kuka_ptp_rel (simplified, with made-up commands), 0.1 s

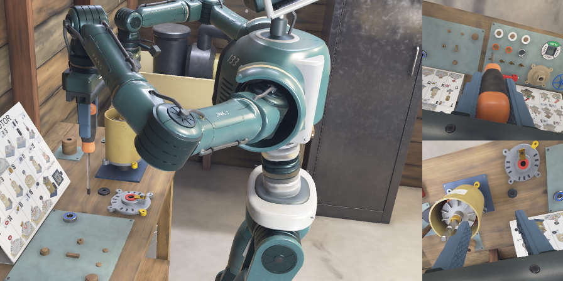R joints 103 55 -100 107 97 -89 51, 441 -251 333, -1 -1 -100, 0 100 -1, 59. L joints 110 65 -82 112 107 -110 50, 383 300 458, 1 0 -100, 1 100 1, 29. Torso joints 489. Base. Camera 63 1250 921, 7 -90 -43, -99 -11 7

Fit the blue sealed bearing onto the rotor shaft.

R: PTP_REL {A1 -0.21, A2 -0.10, A3 -0.07, A4 0.02, A5 -0.19, A6 0.19, A7 0.11}
L: PTP_REL {A1 -0.30, A2 0.25, A3 -0.09, A4 0.20, A5 -0.25, A6 0.29, A7 -0.15}
L: GRIP(0.7)
